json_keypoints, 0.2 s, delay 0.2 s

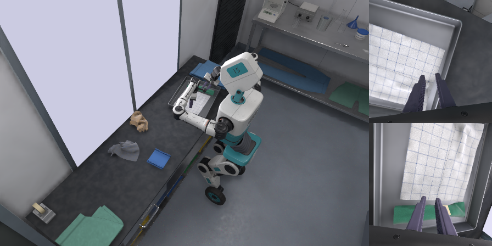R 456 -240 79, 35 7 -94, 92 17 35, 23. L 439 -12 84, 5 3 -100, -57 82 0, 25. Base. Camera -290 1231 1639, 33 -53 -78, -81 -58 6
{"right": {"points": [414.4, -248.7, 190.9, 436.5, -244.0, 71.1, 475.6, -236.6, 86.2]}, "left": {"points": [433.2, -16.1, 203.9, 426.4, 6.3, 84.0, 451.9, -30.9, 84.1]}, "base": [0.0, 0.0, 0.000]}

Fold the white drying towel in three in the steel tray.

{"right": {"points": [415.3, -247.5, 198.0, 424.1, -245.4, 76.2, 467.4, -237.6, 88.0]}, "left": {"points": [422.9, -18.9, 205.5, 408.7, -1.1, 85.5, 444.0, -29.1, 85.6]}, "base": [-0.1, 0.0, 0.000]}
